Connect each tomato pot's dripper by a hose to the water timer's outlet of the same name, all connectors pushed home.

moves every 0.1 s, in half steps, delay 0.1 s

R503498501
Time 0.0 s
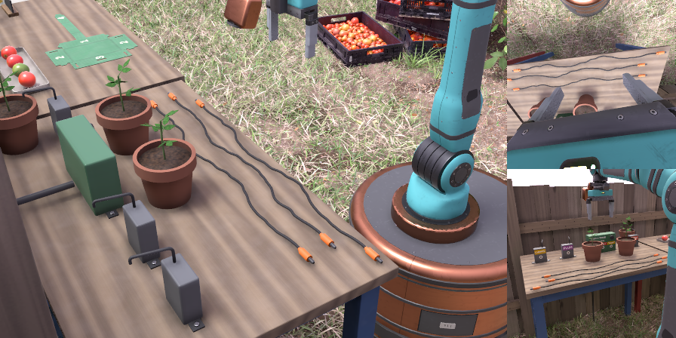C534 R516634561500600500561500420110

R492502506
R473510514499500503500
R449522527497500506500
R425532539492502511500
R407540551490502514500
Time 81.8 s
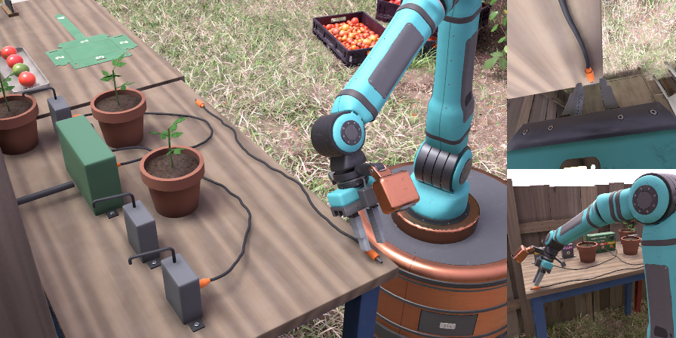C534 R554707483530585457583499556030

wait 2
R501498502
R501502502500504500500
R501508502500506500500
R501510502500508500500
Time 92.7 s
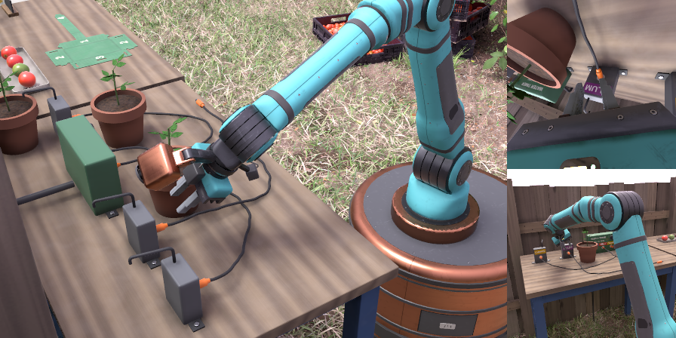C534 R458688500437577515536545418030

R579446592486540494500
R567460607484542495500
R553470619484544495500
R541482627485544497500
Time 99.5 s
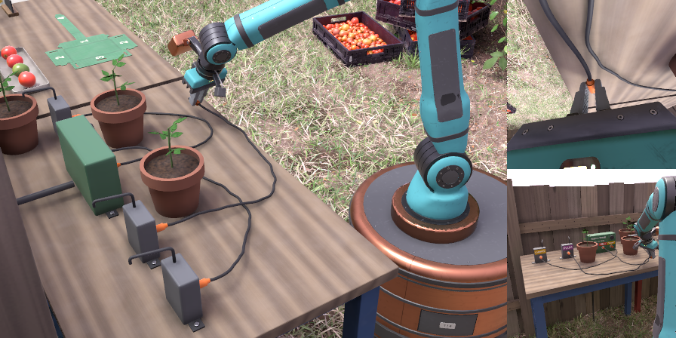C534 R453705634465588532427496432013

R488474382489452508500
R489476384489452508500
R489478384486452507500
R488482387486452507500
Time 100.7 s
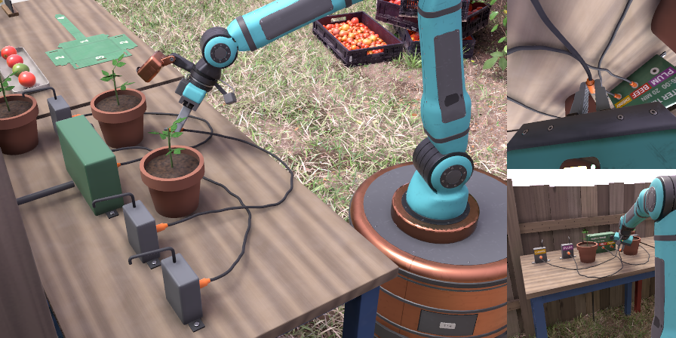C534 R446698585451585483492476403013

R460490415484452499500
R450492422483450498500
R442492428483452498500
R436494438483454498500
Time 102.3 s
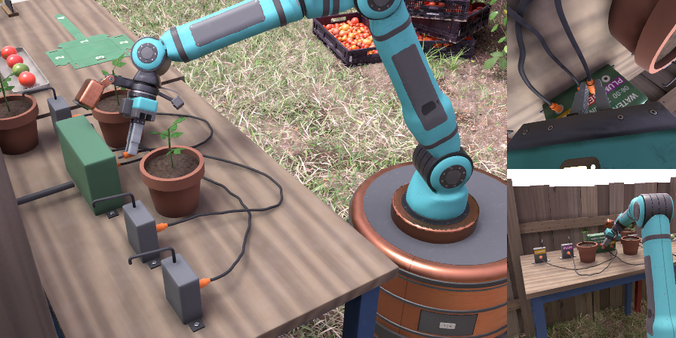C534 R422697556477579443546457422013

R516518465502500499500
R515524456
R515526451502498499500
R513526451
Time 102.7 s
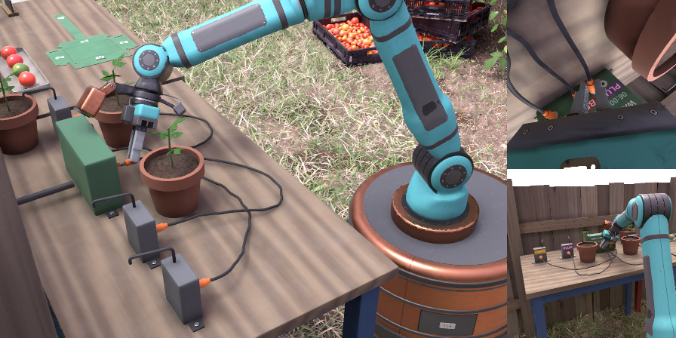C534 R424700551478579444546458422013

R508522455
R503516462
R499510471
R495504478
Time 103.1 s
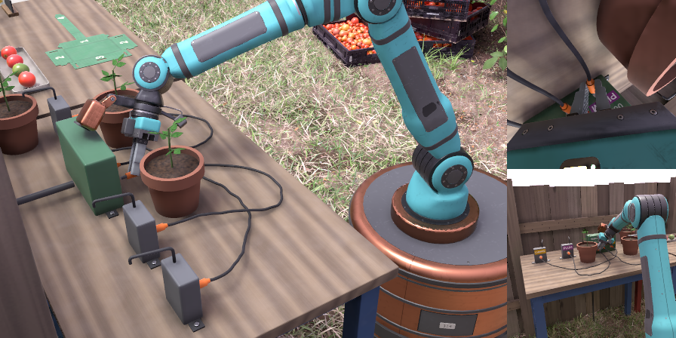C534 R425704544478580444547458422013

R493500486
R490498489
R488498490
R488498490
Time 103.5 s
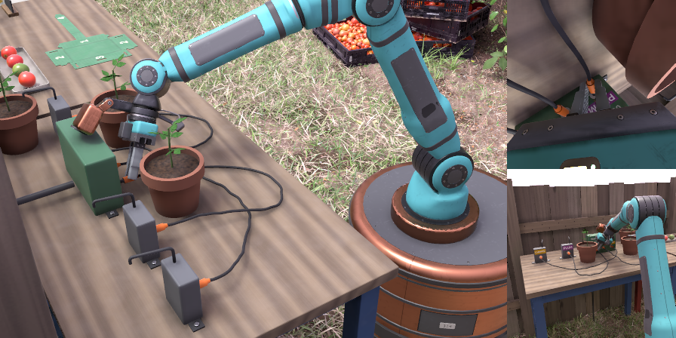C534 R423704542478580443547458422013

R488498490
R488496490
hold
R492498493
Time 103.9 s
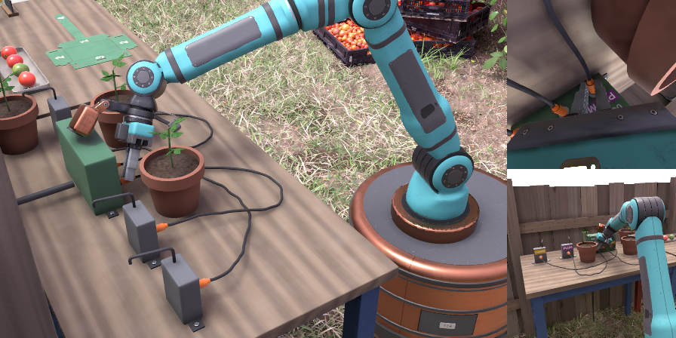C534 R422704541479580444547458422013

R495498494
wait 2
R495498494497502504500
R491498491
R488498490
R485498488
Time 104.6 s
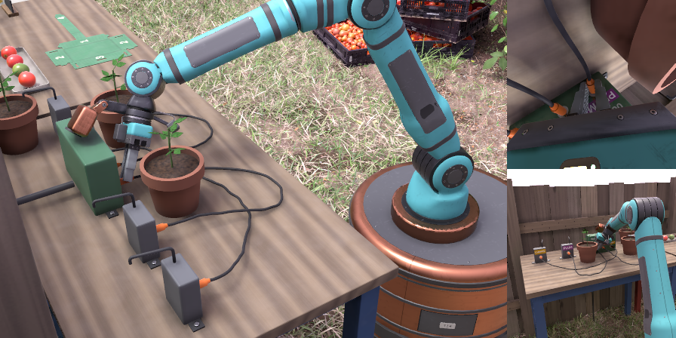C534 R421704540479580444546457422013

R484498486498502505500
R481498485
hold
R481498485
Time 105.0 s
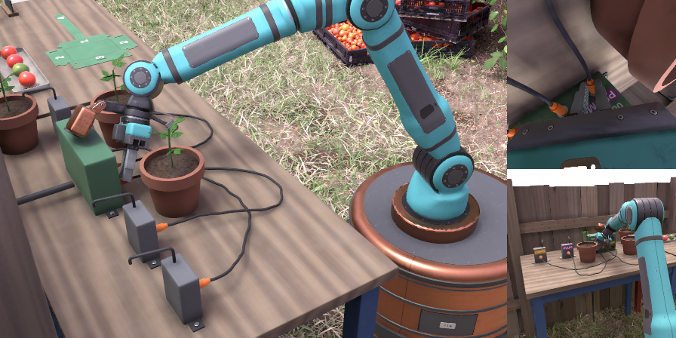C534 R420704540480580444546458422013

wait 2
R494498492497502504500
R498496496499500503500
R503496501500500500500
R506496503502498499500
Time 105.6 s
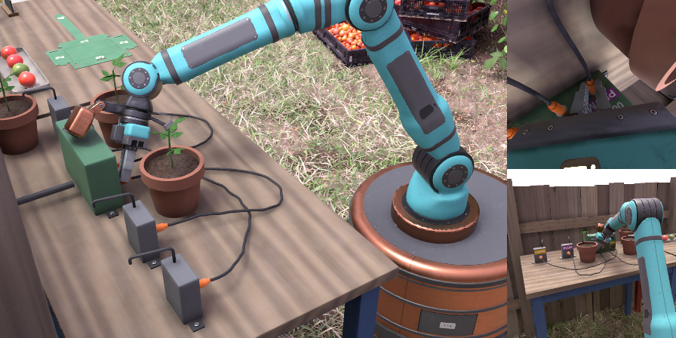C534 R419704540479580444547458422013

hold
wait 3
R503496501500500500500
hold
hold
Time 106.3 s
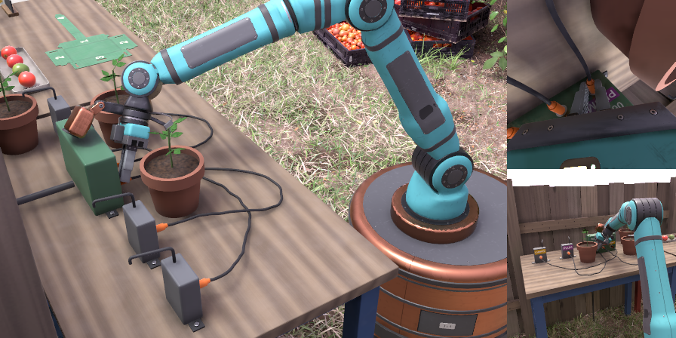C534 R419704540479580444547458422013

hold
R504496503500500500517
hold
hold
hold
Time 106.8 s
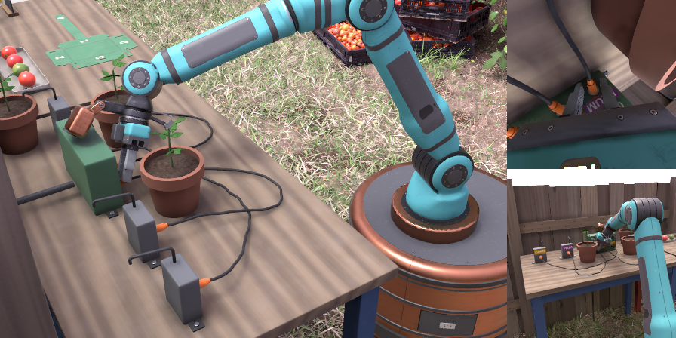C534 R420704540479580444547458422030

R504492500
R508478507
R514460518504500503500
R520442535506502508500
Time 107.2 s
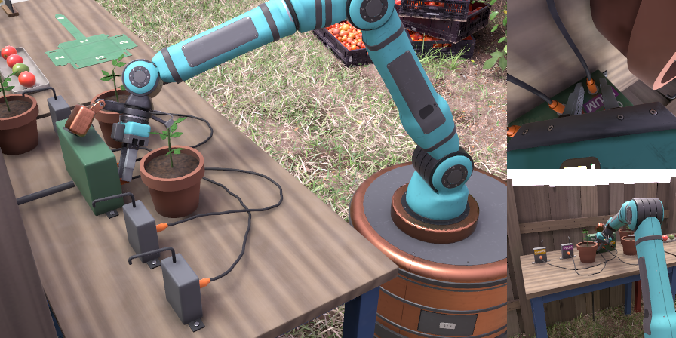C534 R420703540479580444547458422030

R528430549511502517500
R537420566517504525500
R543416579521504532500
R547412586525506534500
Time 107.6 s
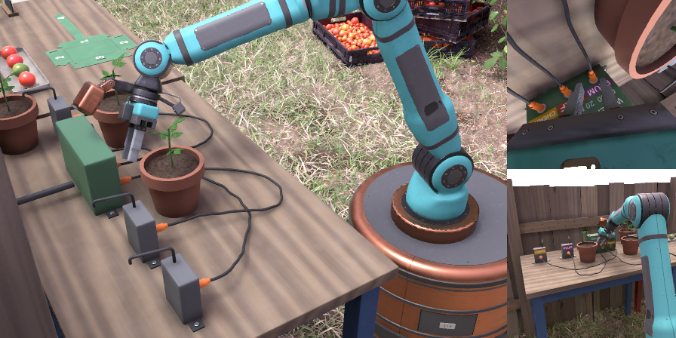C534 R423695547473581448548465420030

R546412584524504537500
R542414577523504535500
R540422569521502532500
R535432558518502527500
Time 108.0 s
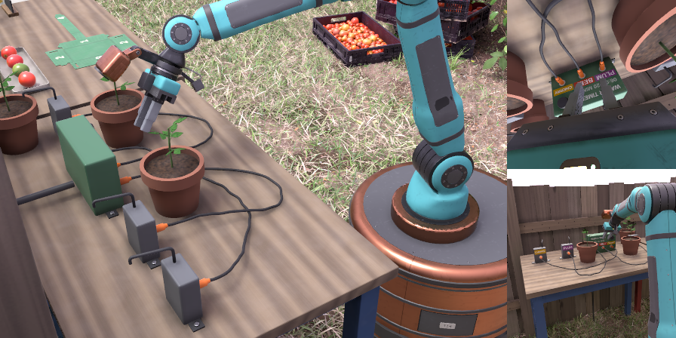C534 R430681560457580459551484416030

R529444548513502520500
R522458538510502515500
R517470527505500509500
R511482517
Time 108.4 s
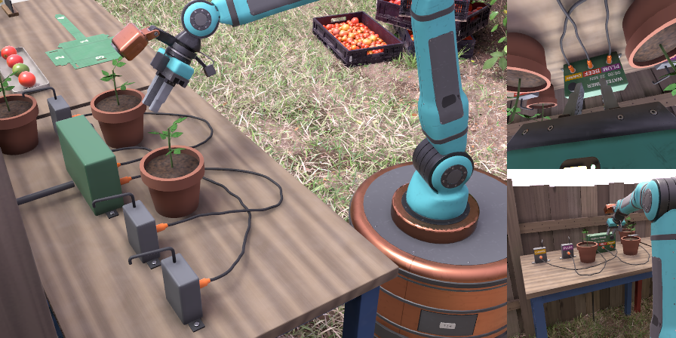C534 R434672568447577466552498414030

R506492508501500502500
hold
hold
hold
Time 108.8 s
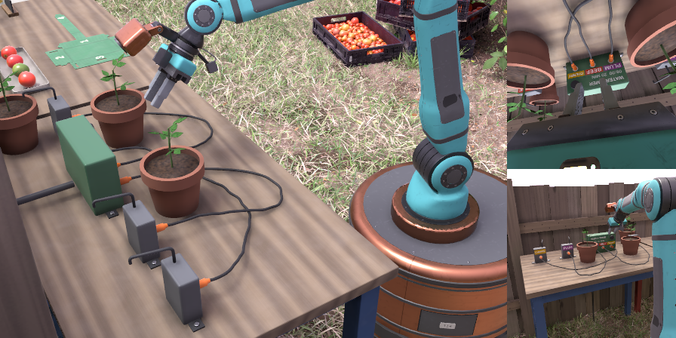C534 R435671570445576467552500414030

hold
hold
hold
hold
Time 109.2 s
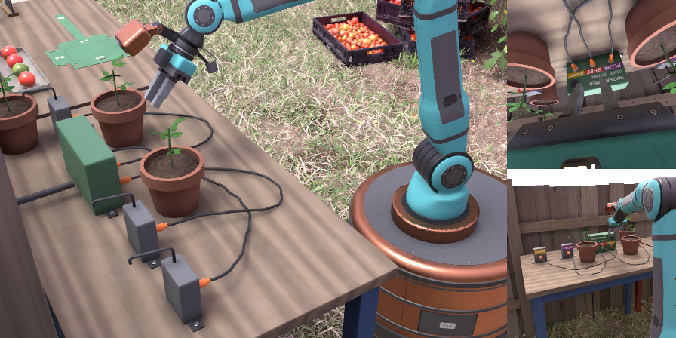C534 R435671570445577467552500414030

hold
hold
hold
hold
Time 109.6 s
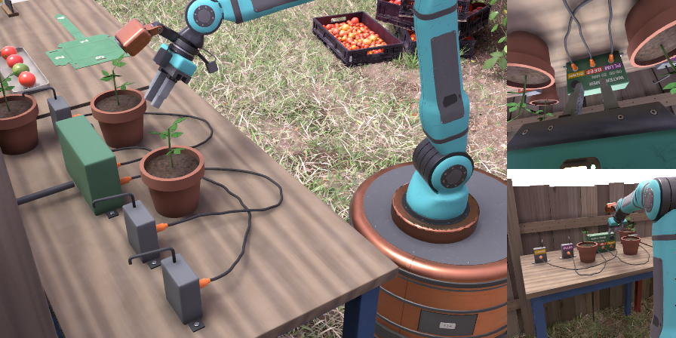C534 R435671570445577467552500414030

done
